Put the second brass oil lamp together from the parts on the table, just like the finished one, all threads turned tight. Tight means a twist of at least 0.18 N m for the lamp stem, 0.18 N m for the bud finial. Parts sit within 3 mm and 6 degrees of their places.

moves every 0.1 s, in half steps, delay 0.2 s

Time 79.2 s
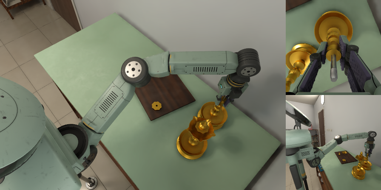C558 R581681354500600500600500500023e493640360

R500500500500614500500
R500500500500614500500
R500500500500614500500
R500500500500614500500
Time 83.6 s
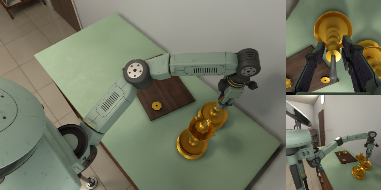C558 R581682353500600500504500400035e495645361

R500498500500384500500
R500500500500384500500
R500500500500386500500
R500500500500386500500
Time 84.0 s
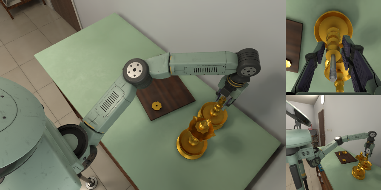C558 R581682354500600500575500433035e494644361

R500500500500386500500
R500500500500386500500
R500500500500386500500
R500500500500386500500
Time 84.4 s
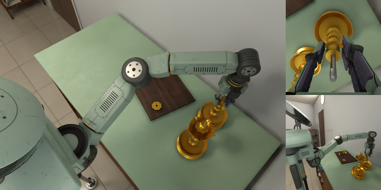C558 R581682354500600500600500508035e494641360

R500500500500388500500
R500500500500422500500
R500498500500468500500
hold
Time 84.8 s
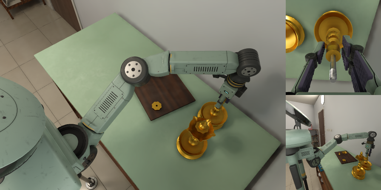C558 R581682354500600500565500576035e493638359

R500500500500500500465
hold
hold
hold
